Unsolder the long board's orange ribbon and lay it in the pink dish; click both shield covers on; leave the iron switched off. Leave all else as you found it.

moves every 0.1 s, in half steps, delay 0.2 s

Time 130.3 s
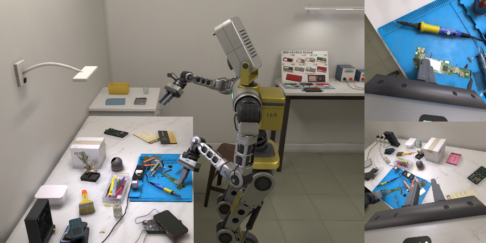C523 R473669714434557452441500581030e570662770 L501738618461584462429499571000e568709586

L506536496
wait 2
L506526496
L505514498
L503492499500504494500
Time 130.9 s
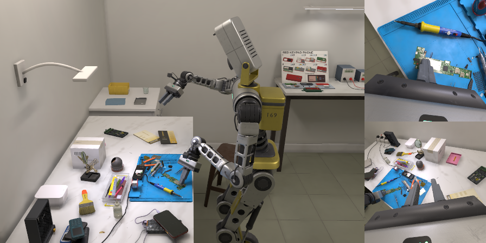C523 R473669714434557452441500581030e570663770 L501739618460583462429498570000e568709586

L500466500501506496540e502500511
L496444499500512500540e501498509
L498440499499520502540e502498501
L499442497497526503540e502498494
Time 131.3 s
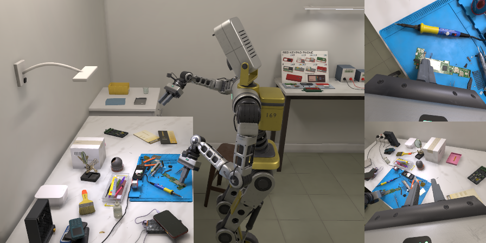C523 R473669714434557452441500581030e570663770 L501734618461585464432500573018e568709587

L500444496497528503540e504498491
L501446496497530503518e505500491
L501452496499528504500e508500497
L501464498499520502500e507500503
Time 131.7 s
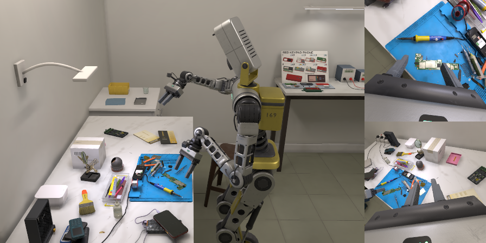C523 R473669714434557452441500581030e570663770 L501721617453583471448500585090e569709585

L499476497499512502500e506500507
L498490499499506502500e505500504
L500498500
hold
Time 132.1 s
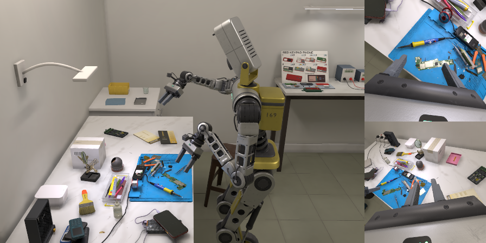C523 R473669714434557452441500581030e570663770 L501714617448582477460500591090e570709586

hold
hold
hold
hold
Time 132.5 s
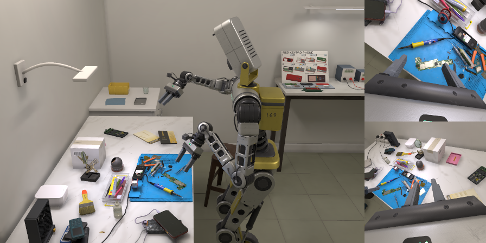C523 R473669714434557452441500581030e570663770 L501713617447582477460500592090e571709586

hold
hold
hold
hold
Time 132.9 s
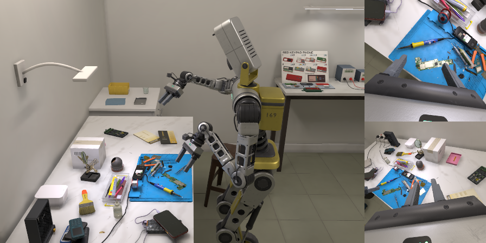C523 R473669714434557452441500581030e570663770 L501713617447582477460500592090e571709586

done
